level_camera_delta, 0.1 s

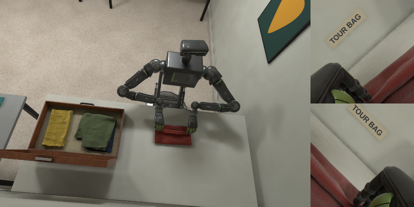R 185 1466 487, -4 86 -51, 11 -50 -86, 0, tips 15 38 125, 21 52 126, 2 49 126, -12 46 122, -28 49 109. L 418 1465 470, -4 86 -50, 17 50 85, 0, tips 16 -37 124, 22 -52 126, 4 -49 125, -12 -47 122, -28 -49 109. Base. Camera 1516, 9 90 44, 99 -10 0

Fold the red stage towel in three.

R500510507497500500500t505537480i497477489m503491494r500501500l500500500 L501510507498500500500t504465482i497523489m501508495r500499500l500499500 B500500500
